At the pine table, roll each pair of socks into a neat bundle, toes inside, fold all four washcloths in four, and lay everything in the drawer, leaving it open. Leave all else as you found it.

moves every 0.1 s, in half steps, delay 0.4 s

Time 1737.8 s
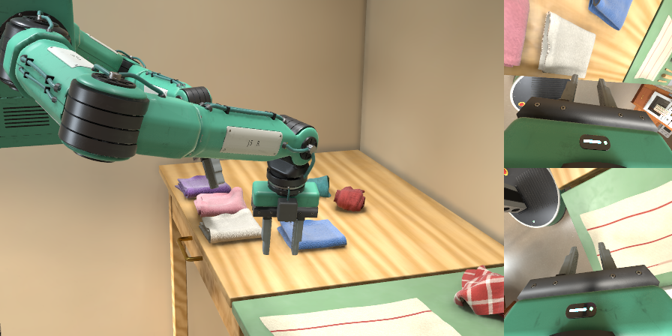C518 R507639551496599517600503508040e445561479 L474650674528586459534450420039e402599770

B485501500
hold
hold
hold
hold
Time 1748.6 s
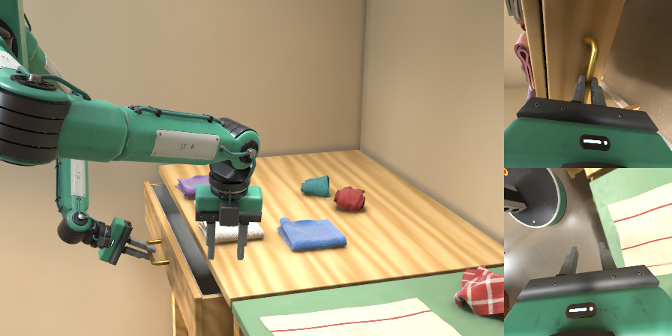C518 R489639548496599517600503508040e427560476 L435706700587544524457590489012e371622755

L456500490
L462500491
hold
hold
hold
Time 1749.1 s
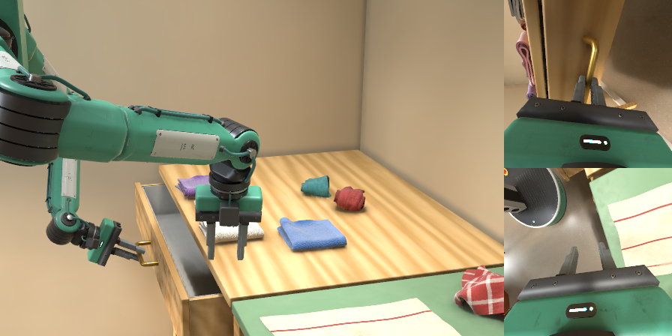C518 R489639548496599517600503508040e427560476 L428706698586545523457589489012e368623755

L481500497
L476500494
L472500494
L470500493
L472498494
L472498494
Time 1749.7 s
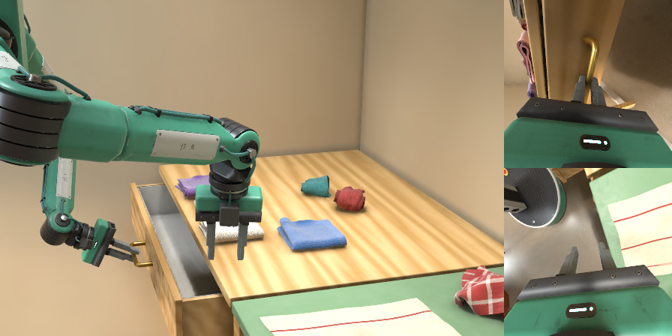C518 R489639548496599517600503508040e427560476 L426706697586545523457589489012e367623755

L472498494
L472498494
L472498494
L472498494
L472498494
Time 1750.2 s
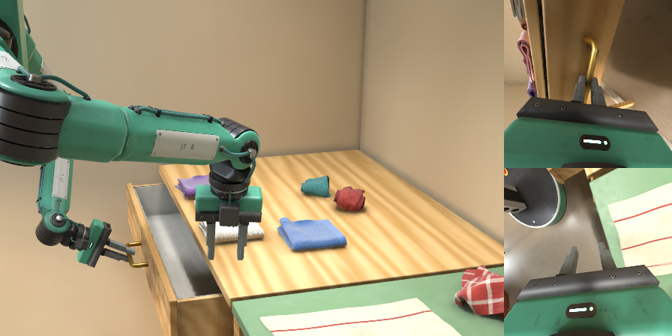C518 R489639548496599517600503508040e427560476 L423706696586545523457589489012e365624755

L472498494
L472498494
L472498494
L472498494
L472498494
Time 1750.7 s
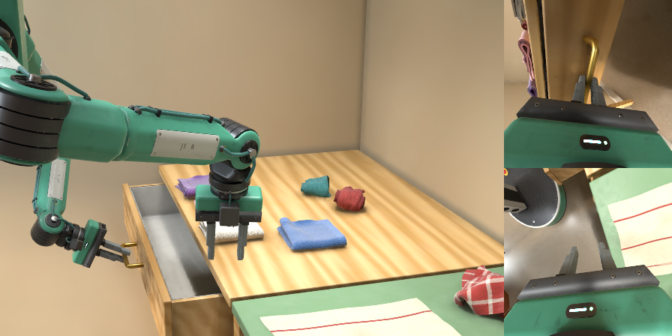C518 R489639548496599517600503508040e427560476 L419706695586545523457589489012e364624755

L472498494
L472498494
L472498494
L470498493
L470498493
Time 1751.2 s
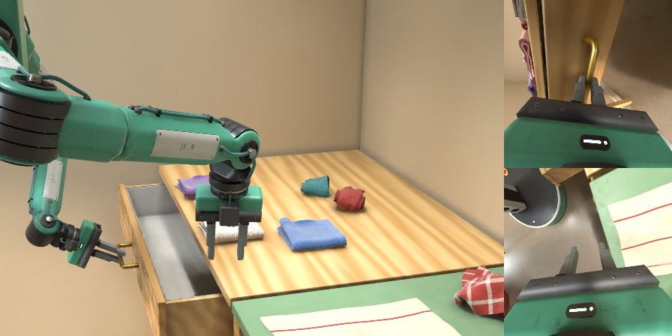C518 R489639548496599517600503508040e427560476 L416706694586545523457589489012e362625754

L472498494
L473498495
L472498494
L472498494
L472498494
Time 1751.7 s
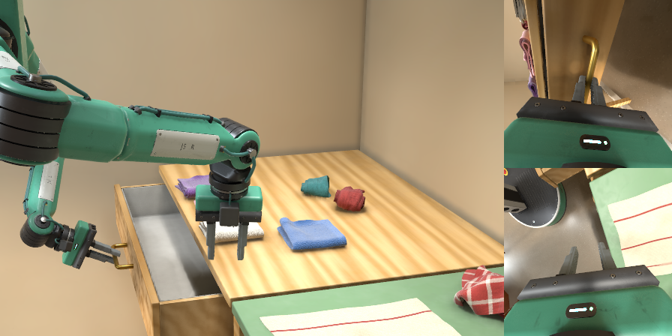C518 R489639548496599517600503508040e427560476 L413706694586545523457589489012e361625754

L472498494
L470498493
L472498494
L472498494
L472498494
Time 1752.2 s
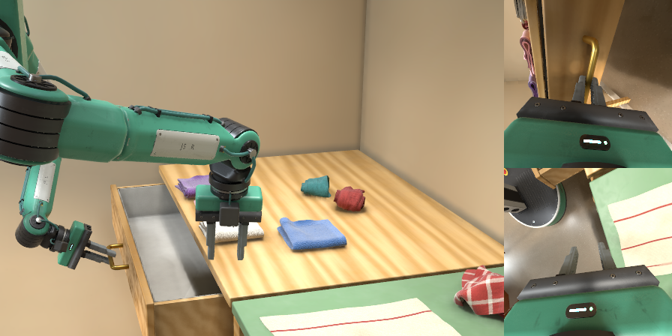C518 R489639548496599517600503508040e427560476 L410706693586545523457589489012e359626754

L472498494
L472498494
L472498494
L472498494
L472498494
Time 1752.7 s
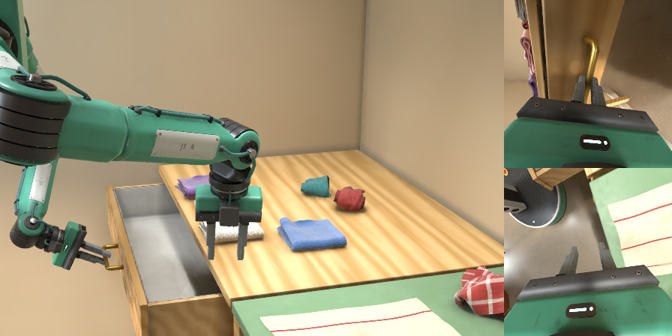C518 R489639548496599517600503508040e427560476 L407706692586545523457589489012e358627753

L472498494
L472498494
L472498494
L472498494
L472498494
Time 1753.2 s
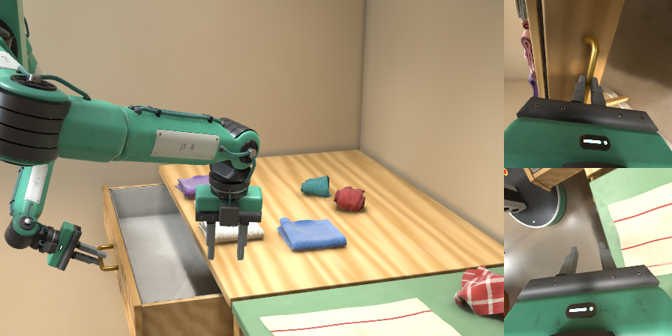C518 R489639548496599517600503508040e427560476 L404706691586545523457589489012e356627753

L472498494
L472498494
L472498494
L472498494
L472498494
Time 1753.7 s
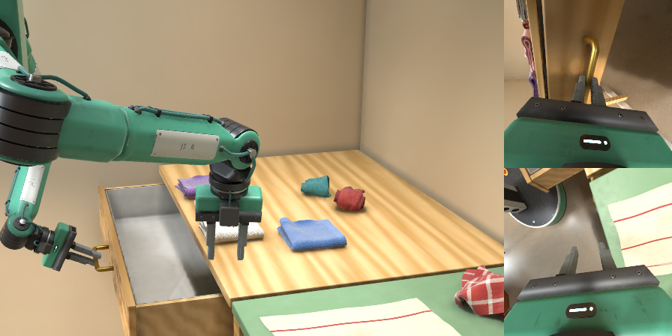C518 R489639548496599517600503508040e427560476 L401706690586545523457589489012e355628752

L472498494
L472498494
L472498494
L472498494
L472498494498498504500
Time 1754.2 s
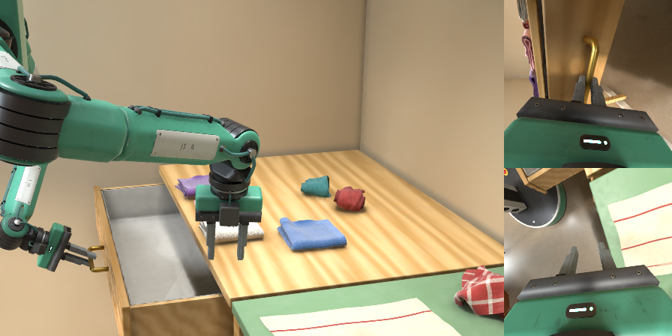C518 R489639548496599517600503508040e427560476 L398706689586545523457589489012e354628752

L472498494
L472498494
L472498494
L472498494
L472498494
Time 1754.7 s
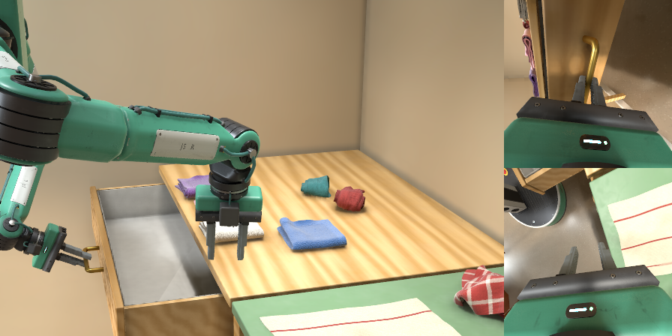C518 R489639548496599517600503508040e427560476 L395706689586546524456589488012e352629751

L470498493
L470498493
L472498494
L473498495
L472496494
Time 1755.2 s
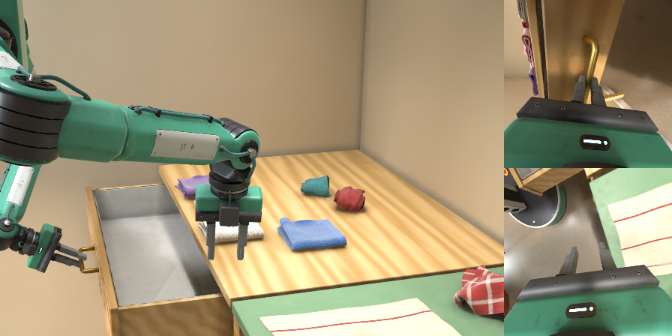C518 R489639548496599517600503508040e427560476 L392706688586546524456589488012e350629751

L472496494
L475496496
hold
hold
hold
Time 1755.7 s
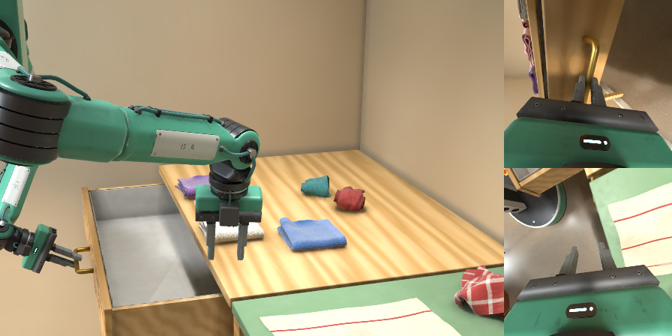C518 R489639548496599517600503508040e427560476 L389706687586546524456589488012e349630750

L488498498
L492498498498500499511
L496498500
L496498500497500501521
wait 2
L489496499
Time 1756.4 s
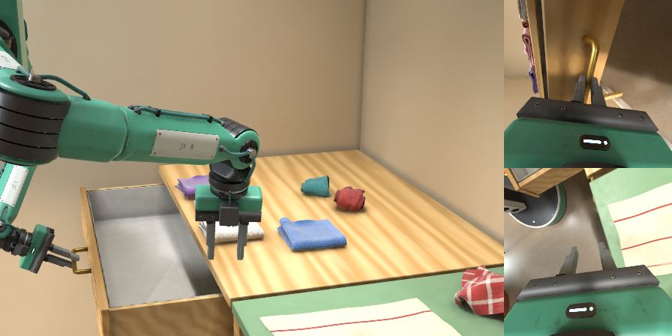C518 R489639548496599517600503508040e427560476 L388706687586546523456589488022e348630750

L476492494
L464486492
L459480492
L464476492497498501500e488500501
L474474493495496502503
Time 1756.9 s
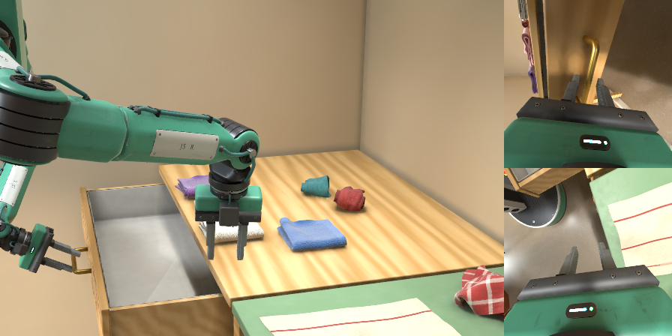C518 R489639548496599517600503508040e427561476 L387706686586546523455589487034e347630750

L483468493491494504500
L488458493488494505503
L490450493487494507500
L491444491487494507500e497482519
L495436488486492506500e500484518
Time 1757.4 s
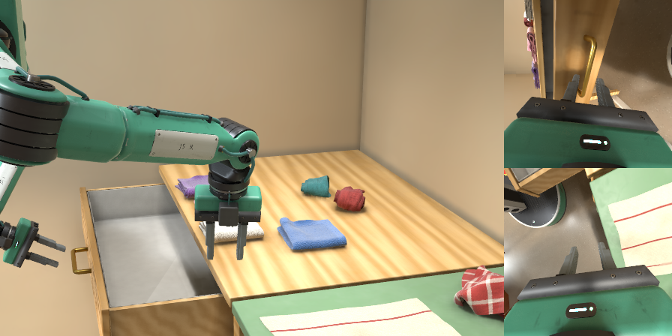C518 R489639548496599517600503508040e427561476 L378700684585548523455588484037e344629751

L499436488486494506500
L501460494491496504500
hold
hold
hold
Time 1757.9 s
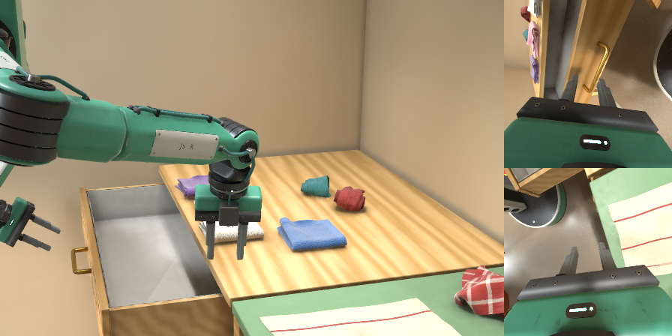C518 R489639548496599517600503508040e427561476 L376685681580556522450582470038e342624756

L497498501
hold
L509488496496496503503
L531470485491486509500
L548454478484480512505
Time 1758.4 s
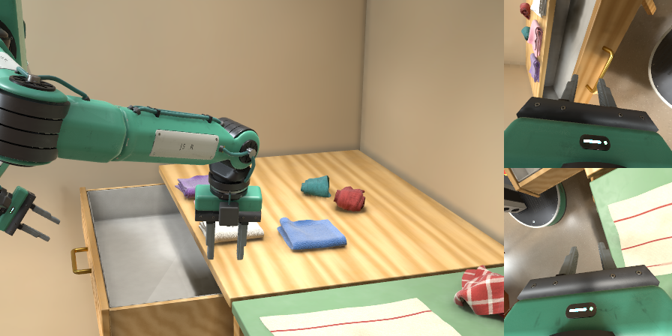C518 R489639548496599517600503508040e427561476 L377682680579558521450580467038e342624757

L553450476484478514500
L553454476484478512507e534524475
L555456477484478512500e532528469
L556460480484478514500e524528467
L558464481482476513500
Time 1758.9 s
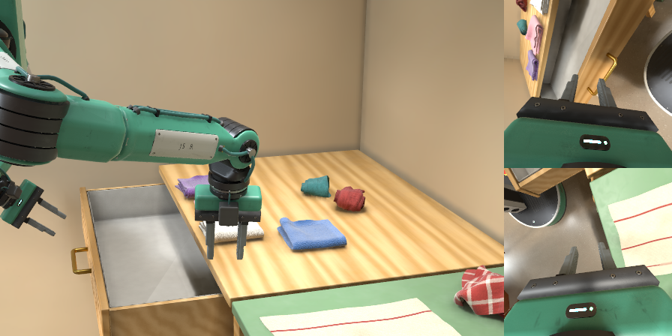C518 R489639548496599517600503508040e427561476 L384675677572565524449573456038e345626754

L561468483483476511503
L563472484484478512500
L563480484484478514500
L564486486484478514500
L567492488487478511503e546518461
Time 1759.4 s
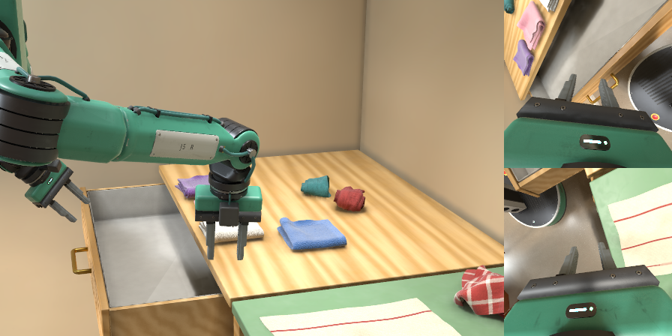C518 R489639548496599517600503508040e427561476 L400664671557577527453558434048e353634745

L572496488490476510500e551518455
L571500490494476508500e540522446
L566498490495480504500e483548409
L557498494495482504500e440564373
L558500497495482504500e450554360
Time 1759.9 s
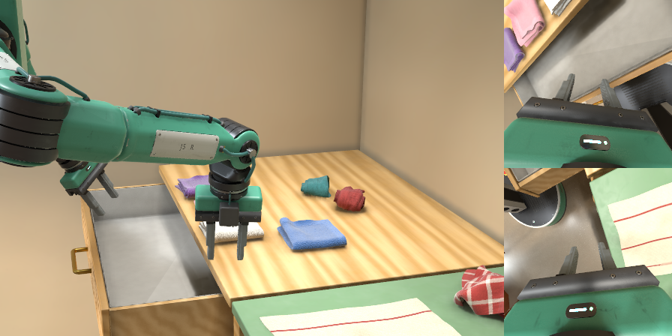C518 R489639548496599517600503508040e427561476 L417660667543586526461544419051e362639736

L576502497497478505503e490536357
L594504498496476507500e529520359
L601504497495474509500e557504376
L601502497496474507500e577488403
L597502497494474506500e586478428
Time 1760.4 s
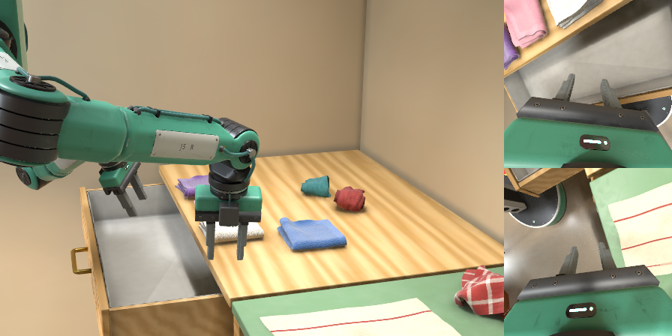C518 R489639548496599517600503508040e427561476 L437660665530591528476536410051e360652702

L592502497494474506500
L571502499495480504503
L534500500499490502500
L505498503
L496496503
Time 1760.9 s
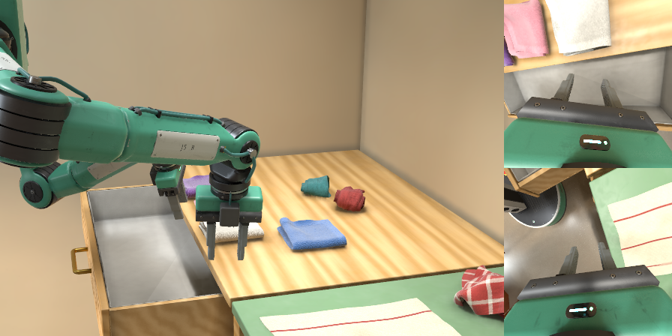C518 R489639548496599517600503508040e427561476 L461662664516594529494530405054e375651680

hold
hold
hold
hold
hold
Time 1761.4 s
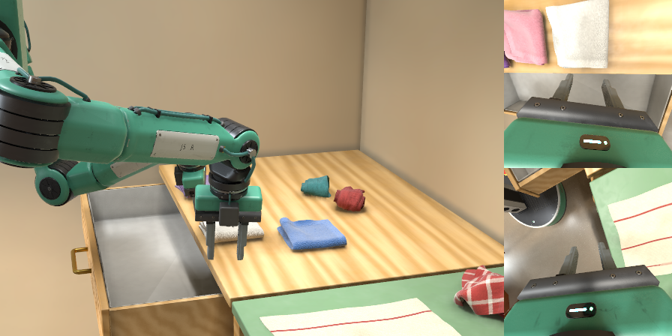C518 R489639548496599517600503508040e427561476 L470662664511595529502528404057e384647676

hold
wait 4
L521504502496492503500e531488510
L544510503494486506500e559476522
L552512505494484506500e564472520
L547514505494484506500e553474503
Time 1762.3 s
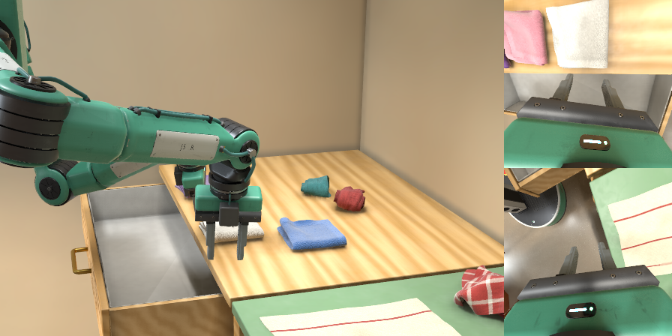C518 R489639548496599517600503508040e427561476 L471662664511595529502529404057e384647676

L539514503494482506500
L533512502494482506500
L528514503494484506500e538476497
L523516503494486506500e535478512
L516518504496490503500e526484511
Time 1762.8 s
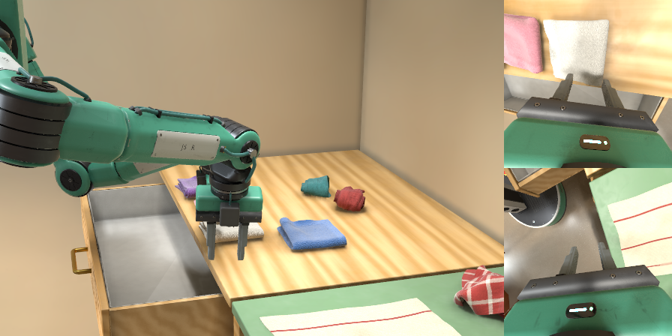C518 R489639548496599517600503508040e427561476 L483666665501597525515525404057e397641678

L512516502
L509518500500498500500
L509518500
L505520503
L504520502
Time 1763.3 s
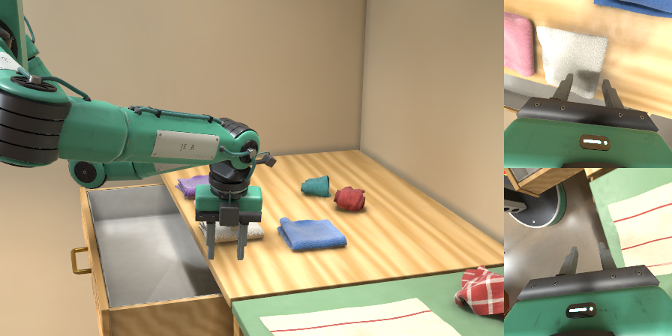C518 R489639548496599517600503508040e427561476 L489671665494597522525522406057e404637679

L499512502500498500500
hold
hold
hold
hold
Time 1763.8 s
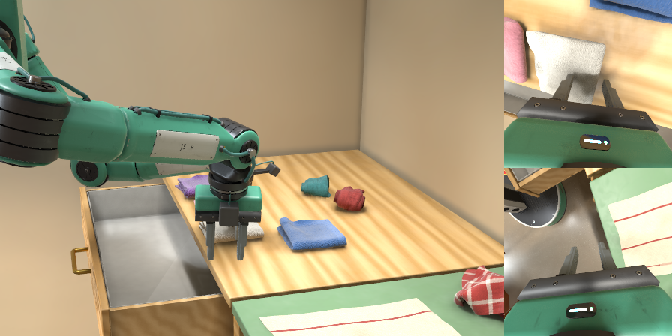C518 R489639548496599517600503508040e427561476 L491676665494597522526523406057e405636678

Le514494530
L500498500e523486560
L499498502e528480571
L497498501498500499500e530474571
Le531468569
Le534462563
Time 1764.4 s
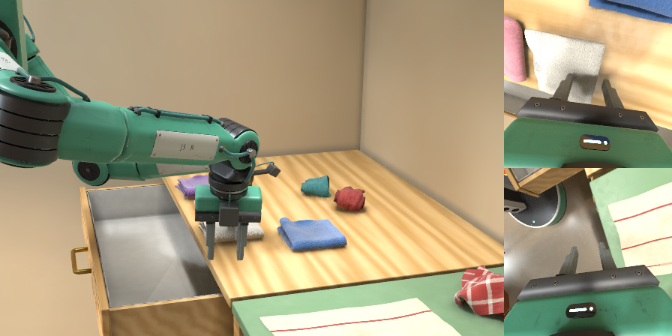C518 R489639548496599517600503508040e427561476 L491676665494597522526523406057e407635684

L497498501e537456558
Le537452554
L496498503499502502500e537448549
Le540444544
L497498501e539440537
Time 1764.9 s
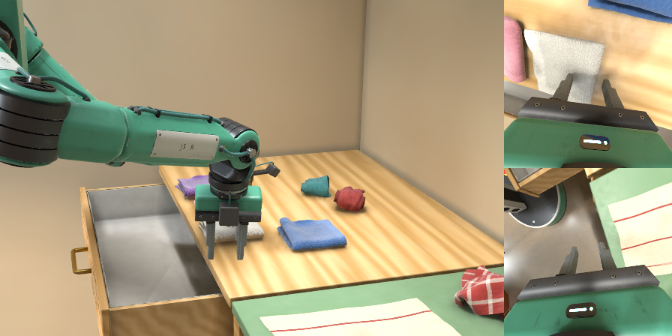C518 R489639548496599517600503508040e427561476 L491676665494597522526523406057e413629699

Le540436531
L496498503e533442522
Le518468509
hold
hold
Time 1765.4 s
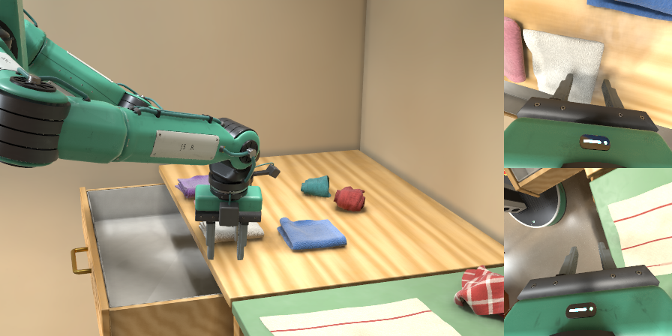C518 R489639548496599517600503508040e427561476 L491676665494597522525523406057e425612714

hold
L498502499
L498506499
L498506499
L497506501
hold
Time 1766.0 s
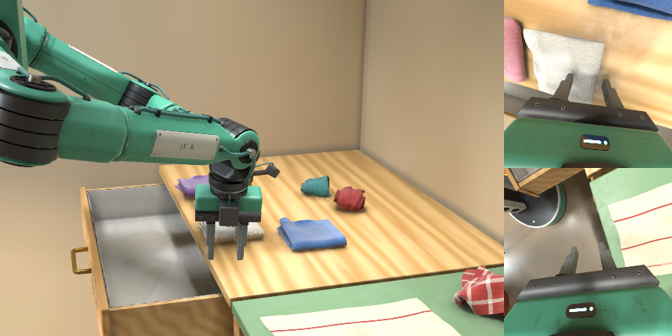C518 R489639548496599517600503508040e427560476 L491676665494597522525523406057e427608716

hold
hold
hold
L497502501
L498504504
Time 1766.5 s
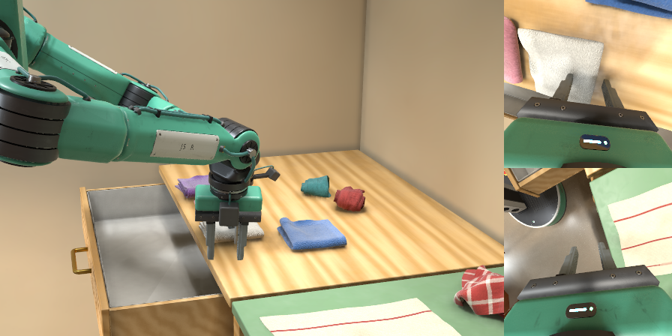C518 R489639548496599517600503508040e427560476 L491678665494597522525523406057e427608715

L498504504
L496504503
L496504503
L496504503
hold
L497502501
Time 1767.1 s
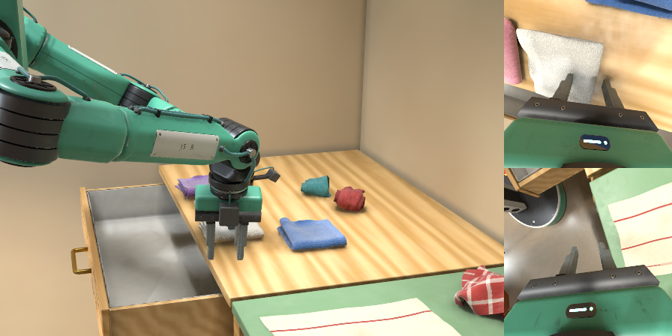C518 R489639548496599517600503508040e427560476 L491679665494597522525523406057e426609715

L497504501
L496504503500498500496
L497504505
L496502507500500500494
L495502509
L495502509500500500495
L495502509
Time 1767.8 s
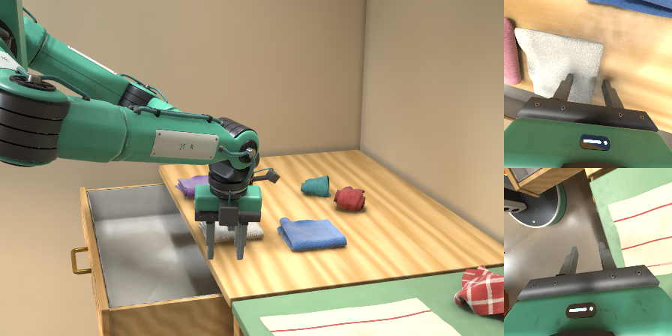C518 R489639548496599517600503508040e427560476 L491680665494597522526522406054e426609715

L495500509498500499494
L495502509
L496504507499500502494
L496502507
L496502507498500499495
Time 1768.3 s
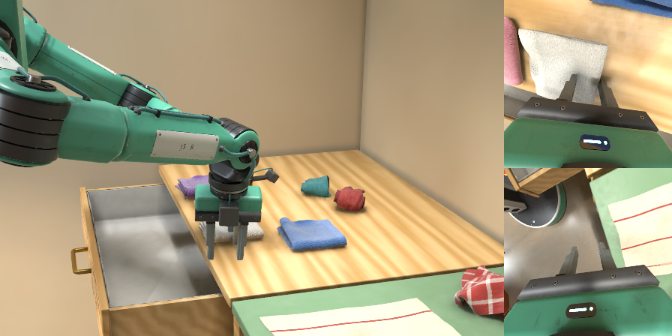C518 R489639548496599517600503508040e427560476 L491680667494597522526523406038e425609717

L495502509
L495502509500500500494
L495504509
L495504509500500500494
L495502509
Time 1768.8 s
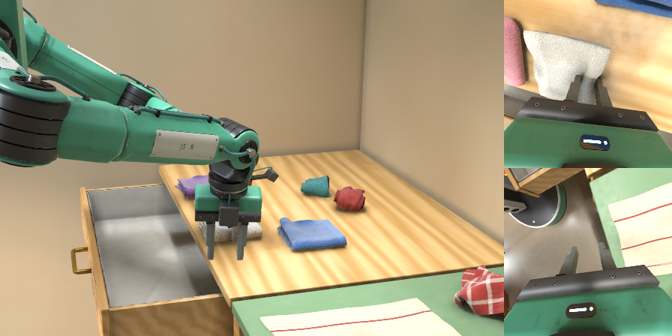C518 R489639548496599517600503508040e427560476 L490680668494598521526522406027e425609718

L496502507500500500494
hold
L496504503500500500494
L496502503
hold
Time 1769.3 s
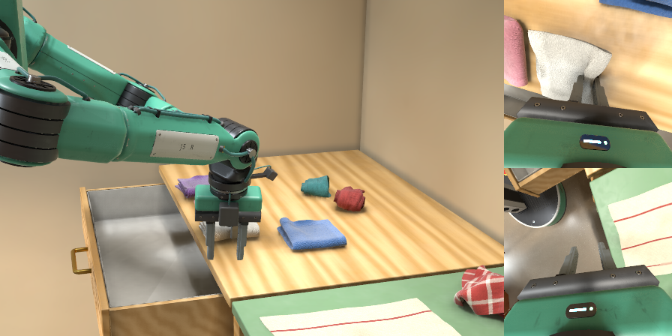C518 R489639548496599517600503508040e427560476 L490679670494597522526523406016e425609719

hold
L498504504497500501495
hold
L496504503500500500504
L496502503
L496502503500500500504
hold
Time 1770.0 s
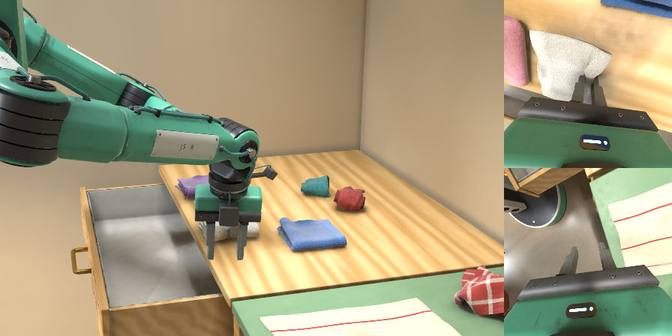C518 R489639548496599517600503508040e427560476 L490679670494598521526522406014e424609719

hold
L498490504
L497478505498500499500
L497470505496500498504
L495468504
L495468504498498499500
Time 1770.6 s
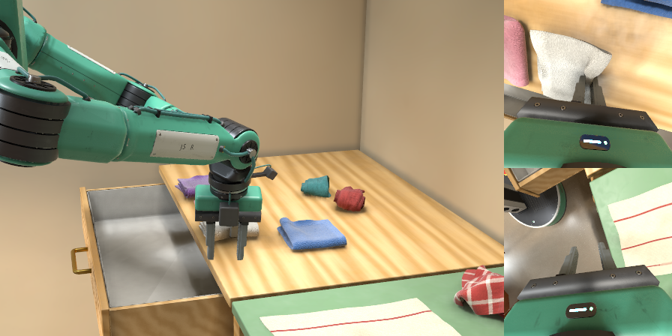C518 R489639548496599517600503508040e427560476 L490679670494597521526522406011e424609720

L498468504496500498500
L498466504
L497466505497500501500
L497468505
L497470505498500499504
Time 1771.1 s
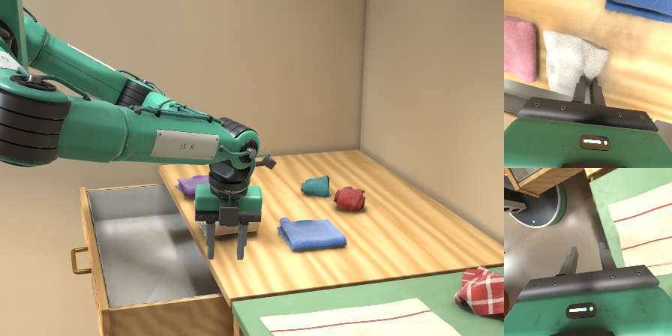C518 R489639548496599517600503508040e427560476 L489671671495598519526520406011e424607724

L496480503
hold
hold
hold
hold
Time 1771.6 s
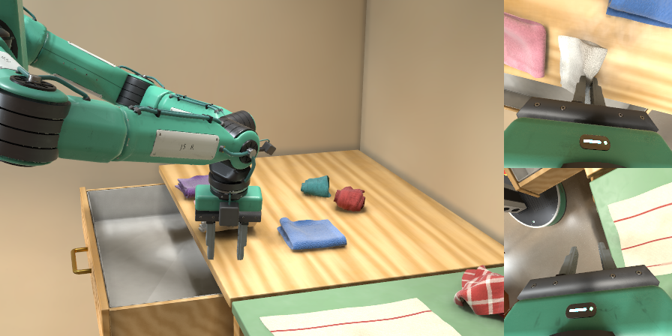C518 R489639548496599517600503508040e427560476 L489664672495598517526518405010e424605726

hold
L493456512498500499500
L491414522496500500500e502466535
L487406525496500500500e502462539
L483424523496500500500
L480450521
L473476517
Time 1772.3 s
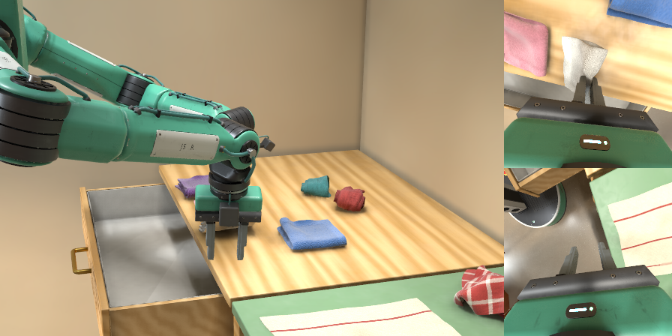C518 R489639548496599517600503508040e427560476 L489657673496599516526517405010e424601731

L452492509498500499500e485484533
L431498502e479484539
L413500497e473494538
L402502493e476488537
L399502494e474490536
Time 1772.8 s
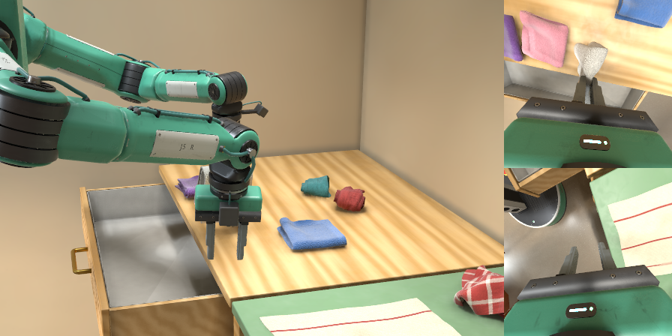C518 R489639548496599517600503508040e427561476 L483643678496599513526514404010e421596740

L404502497e472504528
L417506503501500503500e472510523
L430506513503498504500e481490524
L442512524505498503500e484478526
L448522534510500503500e481486524
